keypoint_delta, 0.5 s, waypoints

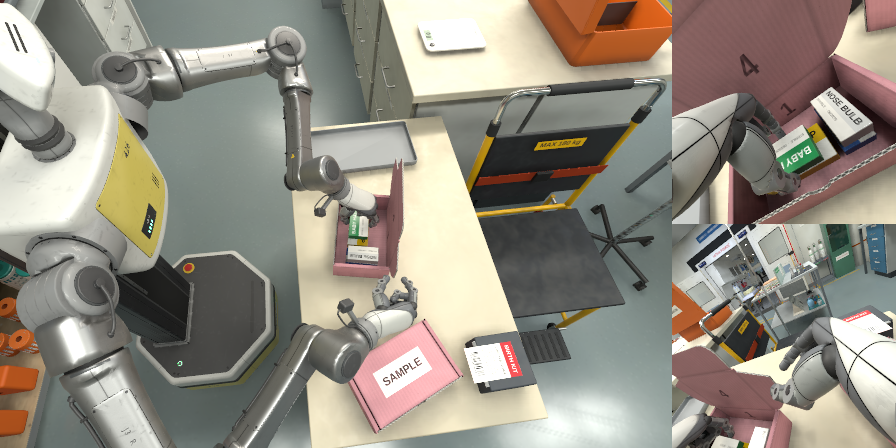R 135 777 282, 11 47 88, 99 0 -13, 12, tips 15 31 134, 17 70 135, 6 47 80, -11 44 72. L 70 920 510, -1 100 0, -100 -1 8, 37, tips 12 -13 134, 16 -85 135, 7 -49 68, -11 -47 60. Base. Camera 1728, 0 88 48, 100 0 0

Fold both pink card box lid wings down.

R499499500496501500505501499t500500500i499500500m500500500r500500500 L507429611515489423480488427t502488500i500511500m500502512r500503511 B501500500
